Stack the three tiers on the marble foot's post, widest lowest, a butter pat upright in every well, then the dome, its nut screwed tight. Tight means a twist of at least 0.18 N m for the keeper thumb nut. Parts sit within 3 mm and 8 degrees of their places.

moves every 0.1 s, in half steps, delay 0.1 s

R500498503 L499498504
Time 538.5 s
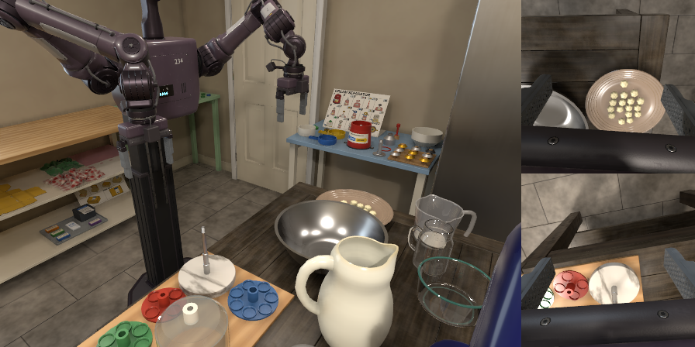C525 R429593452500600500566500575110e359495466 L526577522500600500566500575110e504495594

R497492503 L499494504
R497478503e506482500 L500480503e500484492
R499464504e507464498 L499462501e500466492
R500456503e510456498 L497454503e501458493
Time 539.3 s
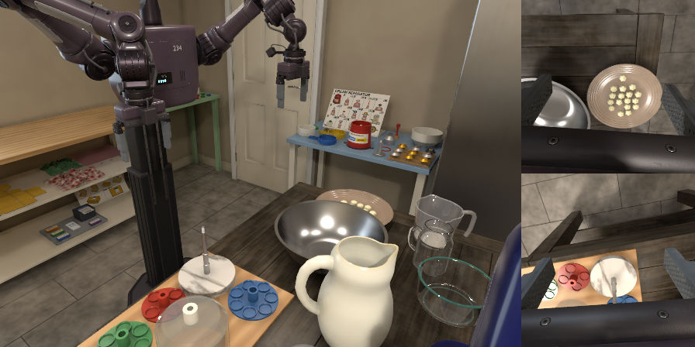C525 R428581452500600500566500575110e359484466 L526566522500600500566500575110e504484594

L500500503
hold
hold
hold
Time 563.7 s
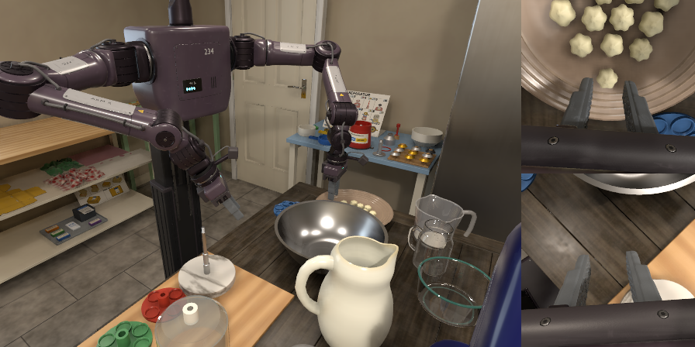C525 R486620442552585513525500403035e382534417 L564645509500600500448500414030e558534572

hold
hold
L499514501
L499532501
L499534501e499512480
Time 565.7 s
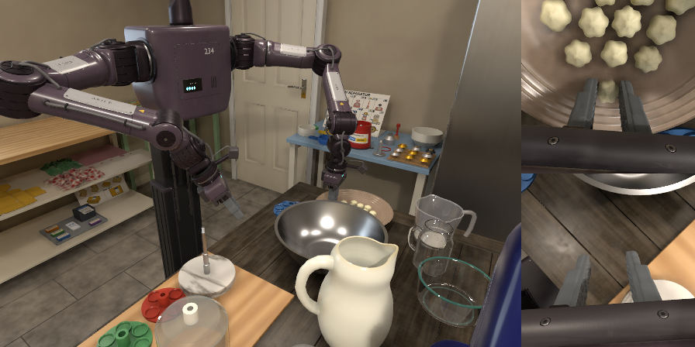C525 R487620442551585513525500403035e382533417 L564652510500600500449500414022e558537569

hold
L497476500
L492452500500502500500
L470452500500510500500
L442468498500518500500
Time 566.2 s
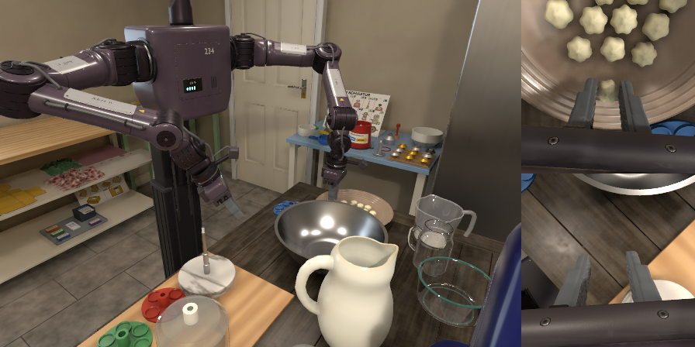C525 R487620442551585513525500403035e382533417 L564649509500600500449500414022e558535571

L418484494501526499500
L404496492501532499500
L395502492500534500500
L395504492500534500500e500504456
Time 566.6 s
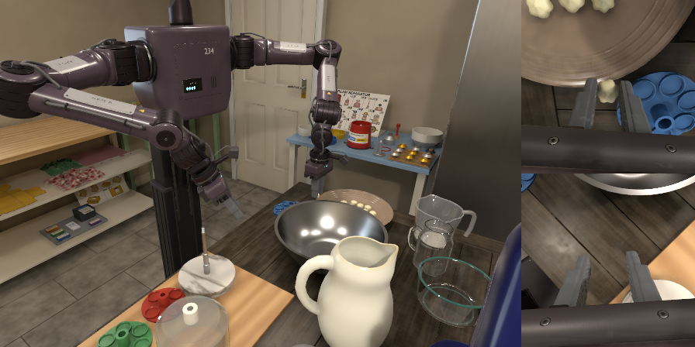C525 R487620442551585513525500403035e382533417 L547643508500600500433501426022e558534569

L396504493500532500500e497504445
L402502493500530500500
L423500497499524501500
L449500499499516501500
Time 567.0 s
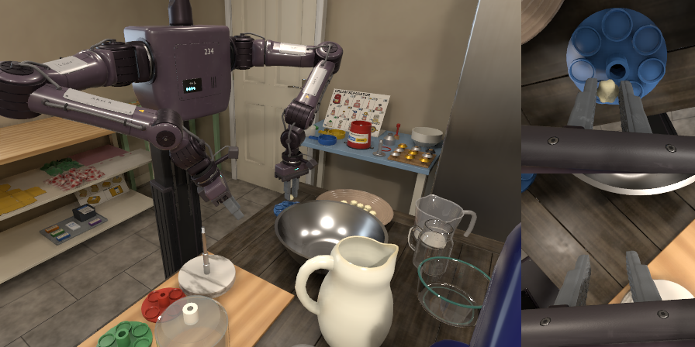C525 R487619442551585513525500403035e382533417 L524644506501600500417501445022e558535559

L475500501
L493500502501502501500
hold
hold
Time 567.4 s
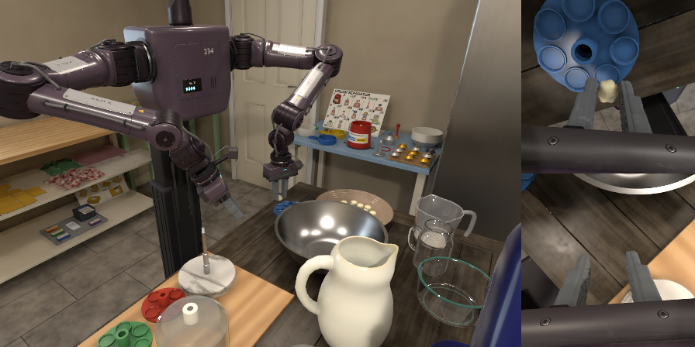C525 R486620442551585513525500403035e382533417 L517644505500600500413500451022e557536555

hold
hold
L497514503
L499528504499500499500
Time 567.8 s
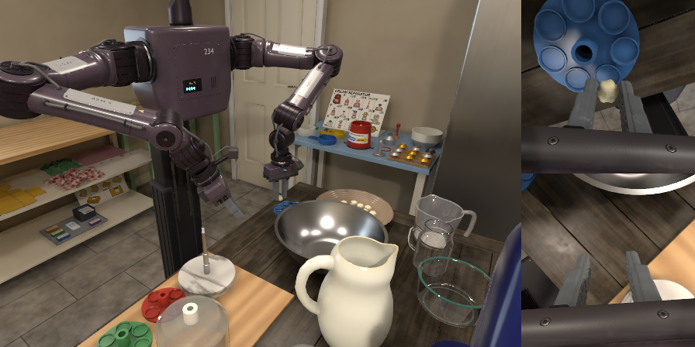C525 R487620442551585513525500403035e382533417 L517645505500600500413500451022e557536555

L500530503
L499526501
L499522501
L500516503500500500505
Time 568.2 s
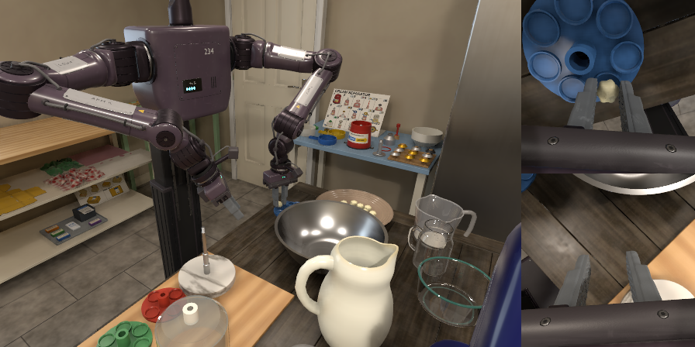C525 R487620442551585513525500403035e382533417 L517651506500600500413500451022e557540553

L500508503
hold
hold
hold
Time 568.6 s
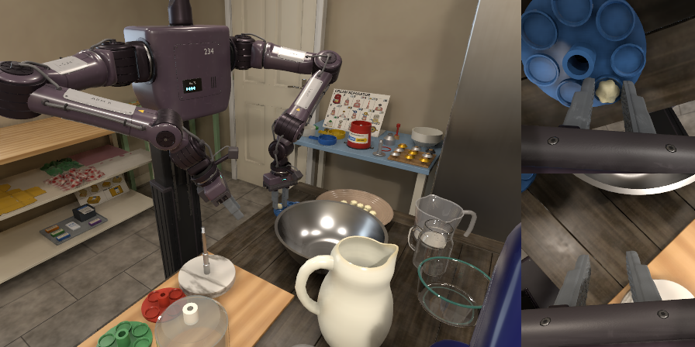C525 R487620442551585513525500403035e382533417 L517653506500600500413500451027e556541553

hold
L500476503
L506456503500500500504
L530458506
L557470509
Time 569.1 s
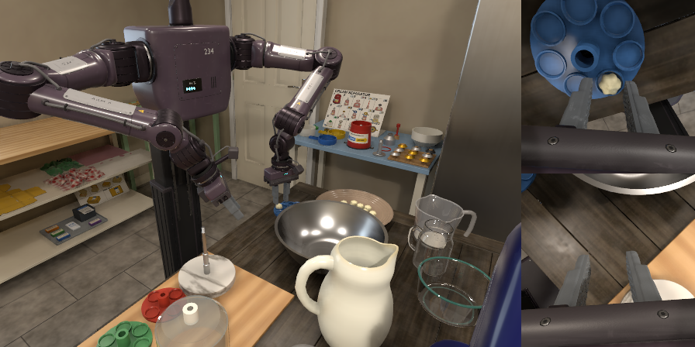C525 R487620442551585513525500403035e382533417 L518648506500600500413500451031e557539555

L578484513e509474546
L594496514e504482542
L599502514e504484539
L598502515
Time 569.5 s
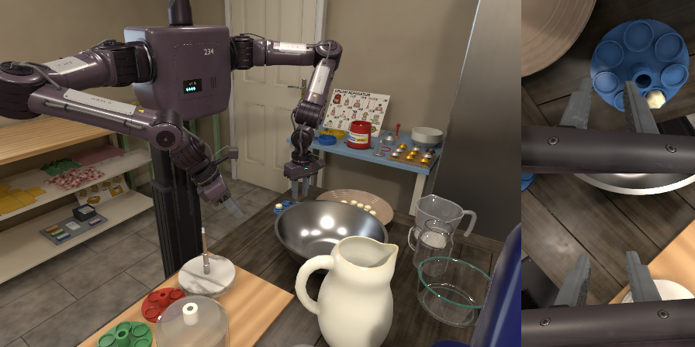C525 R487620442551585513525500403035e382534417 L535644508500600500413500451031e558533565

L597500514
Re504498498 L597500514e499510524
L597502514
L591502514
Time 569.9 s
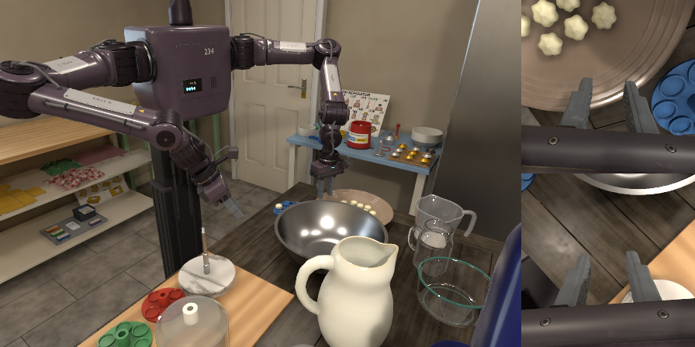C525 R487620442551585513525500403035e382533417 L557645511500600500413500451031e558533572

L571500509
L548498507
L521498504
L504498501
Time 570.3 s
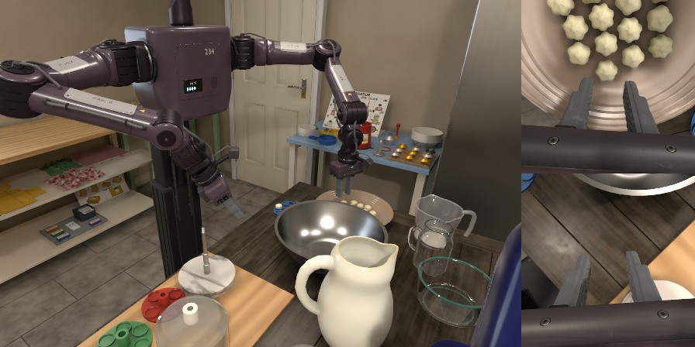C525 R487620442551585513525500403035e382533417 L574645513500600500413500451031e558533573

hold
hold
L496516502
L496532502
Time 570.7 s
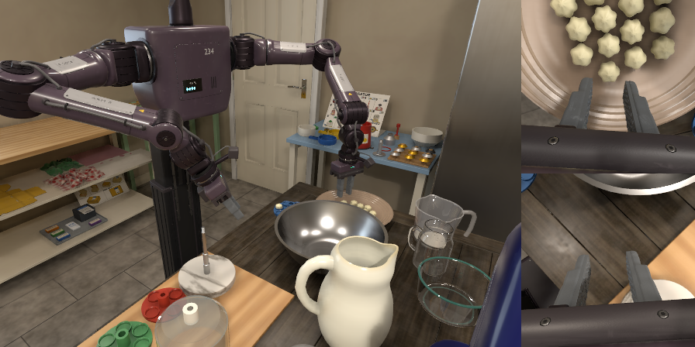C525 R487620442551585513525500403035e382533417 L574646513500600500413500451031e558533572

L499532501
L497526503500500500497
L496514502
L497504503
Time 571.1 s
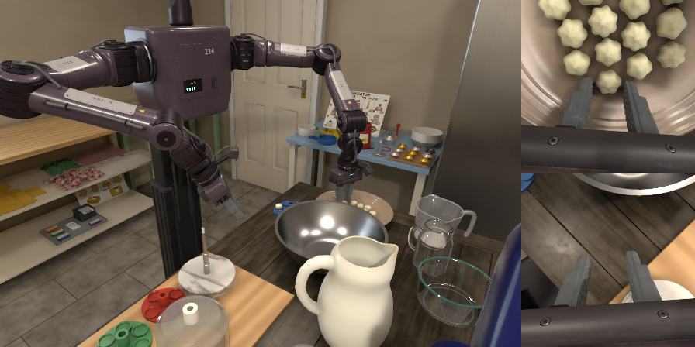C525 R487620442551585513525500403035e382533417 L574652513500600500413500451031e558537570

L499498501
L499498501499500499497
hold
L499498501500500500497
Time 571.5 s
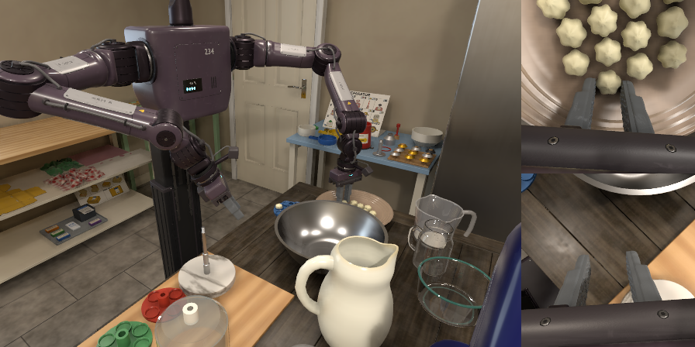C525 R487620442551585513525500403035e382533417 L574653513500600500413500451025e558537570

hold
L497498500500500500497
hold
hold
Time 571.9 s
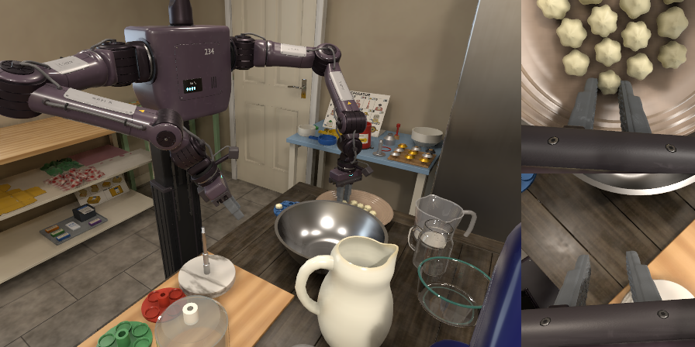C525 R487620442551585513525500403035e382533417 L574653513500600500413500451021e558537570

hold
L499474501
L492452500500502500500
L469454495500506500500
L443466488500510500500
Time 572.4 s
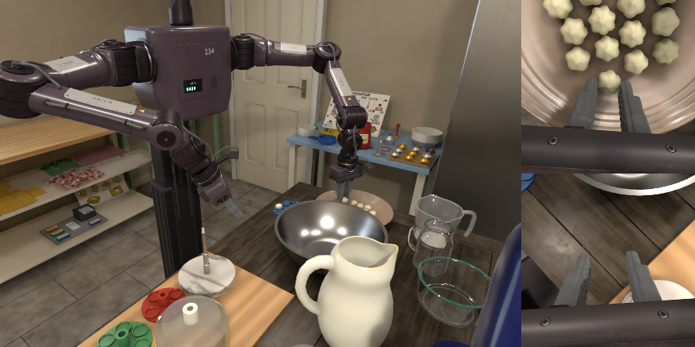C525 R487620442551585513525500403035e382533417 L574648513500600500412500452021e558534572

L422480481500514500500
L405496479500516500500e502496472
L396502476500516500500e500504462
L397502475500518500500e500506456
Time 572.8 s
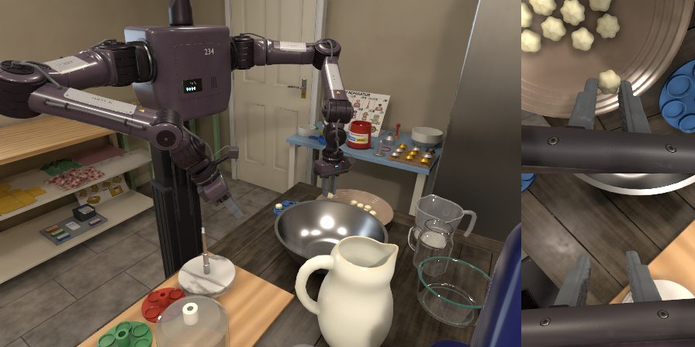C525 R487620442551585513525500403035e382533417 L560643510500600499409500459021e558532571

L399502476501518501500e498510449
L400502478501518501500e497512445
L399502476500518500500
L405502479500516500500
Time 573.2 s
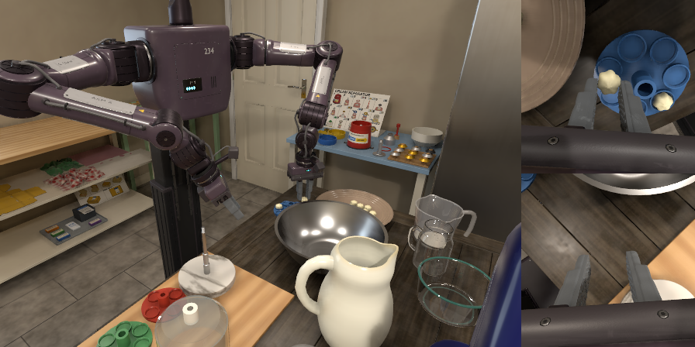C525 R487620442551585513525500403035e382533417 L535644503500600500404500474021e558534561

L424500484499512501500
L447500489499508501500
L473500497500504500500
L493500502500502500500
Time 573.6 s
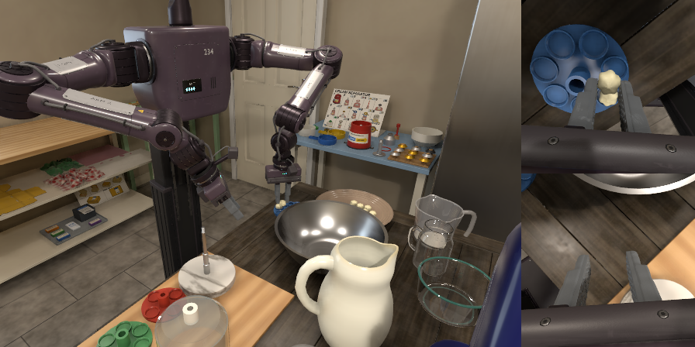C525 R486620442552585513525500403035e382533417 L518644499500600500401500483021e556537550

hold
hold
hold
hold
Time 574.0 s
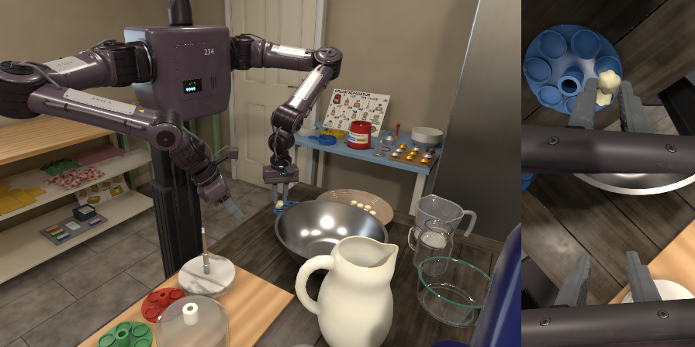C525 R487620442551585513525500403035e382533417 L517645499500600500401500484021e556538549

L500512503
L500526503
L500530503
L499528501
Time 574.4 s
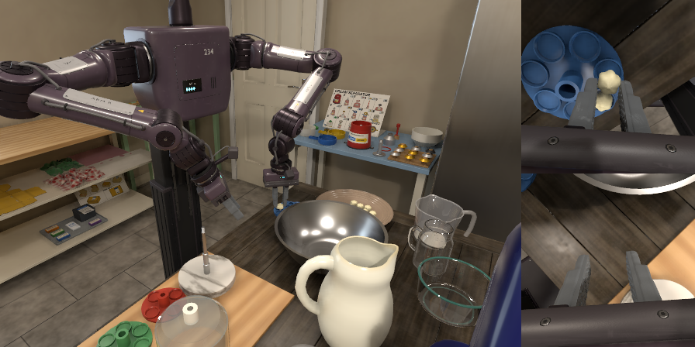C525 R486620442551585513525500403035e382533417 L517647499500600500401500484021e556539549

L499520501
L500514503500500500506
L500508503
hold
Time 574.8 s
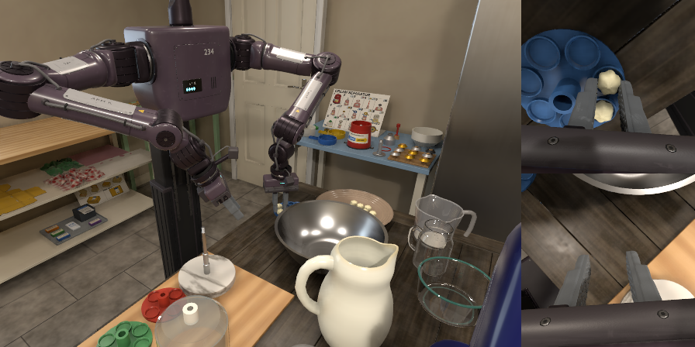C525 R487620442551585513525500403035e382533417 L517653499500600500401500484021e555542548

hold
hold
hold
L500476503
L506456503499500499503
